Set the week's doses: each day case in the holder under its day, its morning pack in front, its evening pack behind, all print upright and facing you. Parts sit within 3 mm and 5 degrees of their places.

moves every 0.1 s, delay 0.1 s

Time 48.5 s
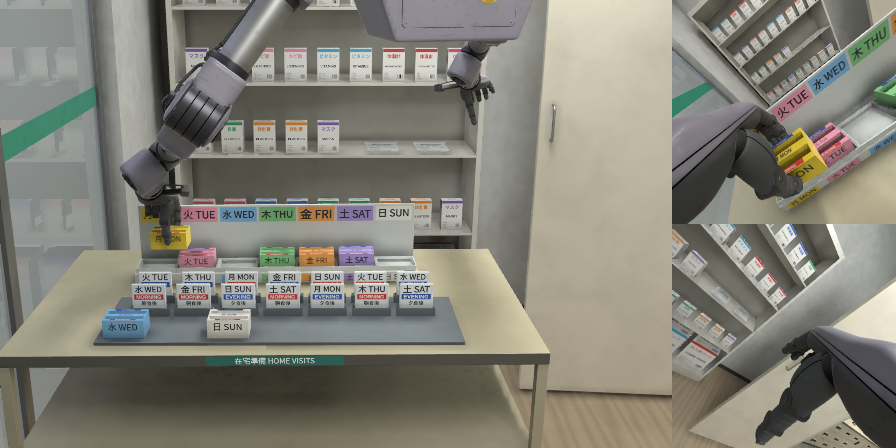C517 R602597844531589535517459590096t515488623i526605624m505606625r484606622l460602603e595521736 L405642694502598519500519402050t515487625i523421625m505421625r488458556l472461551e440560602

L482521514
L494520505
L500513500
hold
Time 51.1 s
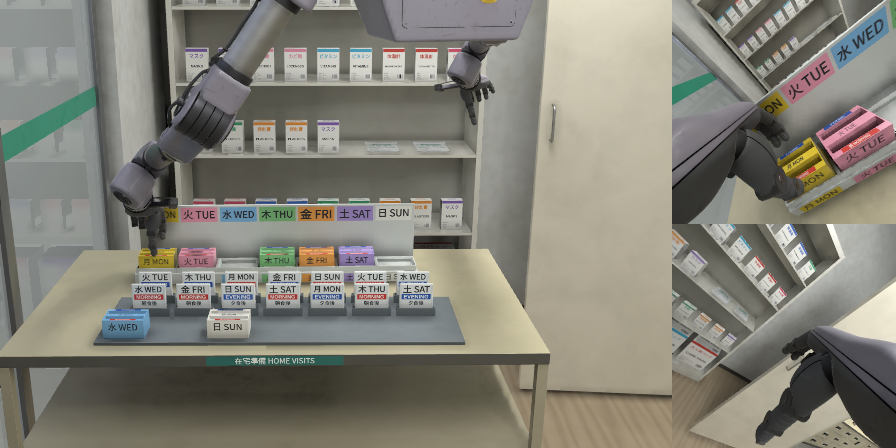C517 R602597844531589535517459590096t515488623i526605624m505606625r484606622l460602603e595521736 L397648700500598520503520402058t515491625i524417625m505418626r488458556l472461551e441563616

L501493500r500501507l501502505
Lr500501506l500501505
Lr500500504
L501500499500501500500t500501500i500498500m500498500l500500503
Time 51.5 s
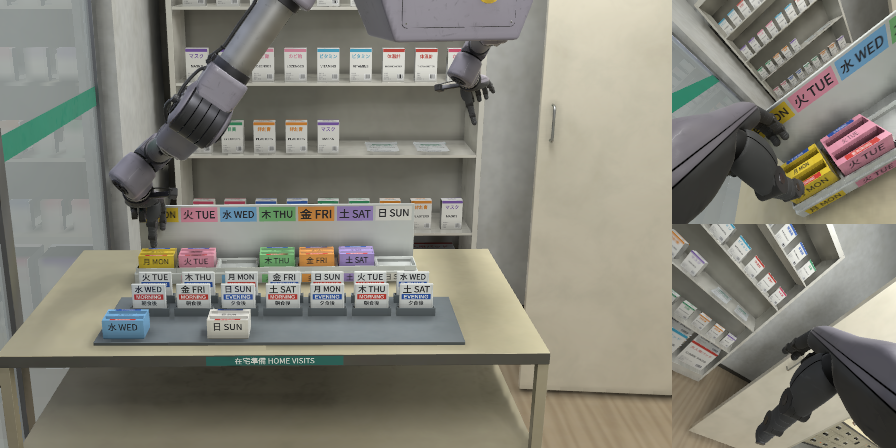C517 R602597844531589535517459590096t515488623i526605624m505606625r484606622l460602603e595521736 L397645699500598520503520402059t515491625i524416625m505416626r489460564l473463558e440562611

L506500496500504500500t500502500i500497500m500497500
L512500493500509500500
L516501490499514500500
L518501489499517501500
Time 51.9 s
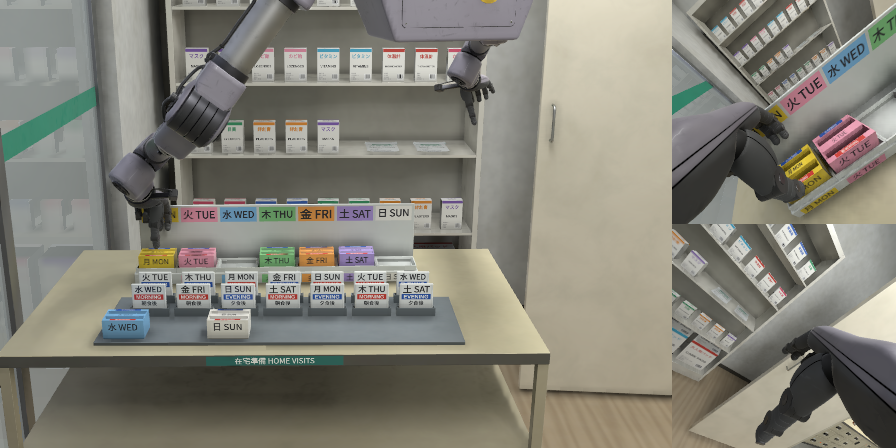C517 R602597844531589535517459590096t515488623i526605624m505606625r484606622l460602603e595521736 L401645697502598520494520402063t515492625i524414625m505414626r489460566l473463560e439561610

L516501491500514500500
L513500493500510500500
L507500495
hold
